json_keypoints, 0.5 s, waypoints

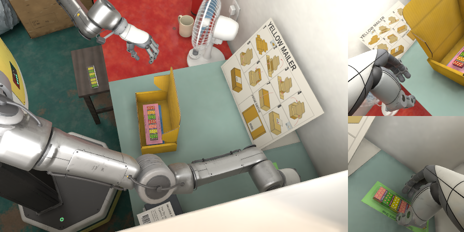R 778 -557 809, 7 -1 -100, 96 -27 7, 46, tips 14 20 134, 25 82 135, 6 82 136, -11 82 131. L 533 73 922, 11 -9 -99, -78 61 -14, 40, tips 14 -23 134, 25 -79 135, 7 -79 135, -11 -79 131. Base. Camera 287 -607 1823, 24 40 -89, 89 -45 4
{"right": {"points": [770.6, -555.1, 928.9, 746.8, -548.0, 807.0, 810.1, -565.7, 811.4], "thumb": [13.5, 19.7, 134.1], "index": [24.6, 81.6, 135.1], "middle": [6.4, 81.9, 135.6], "ring": [-11.1, 82.2, 130.9]}, "left": {"points": [520.0, 83.4, 1040.5, 510.0, 91.1, 917.5, 556.8, 55.0, 925.9], "thumb": [14.0, -22.9, 133.9], "index": [25.3, -78.8, 135.4], "middle": [6.7, -78.8, 135.2], "ring": [-11.4, -79.5, 131.0]}, "base": [0.0, 0.0, 0.000]}

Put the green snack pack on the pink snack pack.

{"right": {"points": [770.0, -554.2, 914.9, 746.1, -547.4, 792.9, 809.6, -565.1, 797.4], "thumb": [13.2, 19.7, 134.1], "index": [24.5, 80.7, 135.7], "ring": [-11.1, 82.3, 130.9]}, "left": {"points": [519.8, 83.5, 1040.6, 509.8, 91.2, 917.6, 556.6, 55.0, 926.0], "thumb": [14.0, -22.4, 134.0], "middle": [6.7, -79.7, 135.3], "ring": [-11.4, -80.0, 131.0]}}
